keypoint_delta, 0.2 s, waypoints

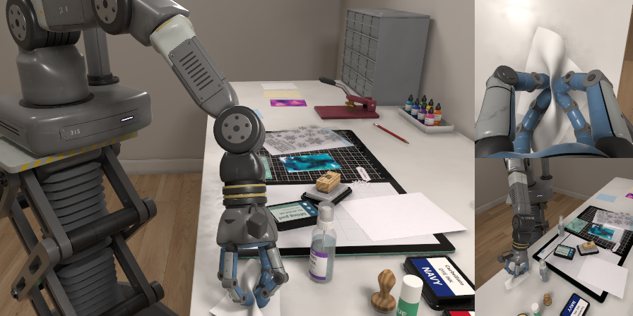R 16 394 448, 6 88 -47, -80 32 51, 10, tips 0 -14 116, 8 0 112, 0 9 113, -9 0 113. Camera 408, 0 38 92, 100 1 0

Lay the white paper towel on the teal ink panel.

R499502504528487481473510515t500487509i521500513m500521512r479500512
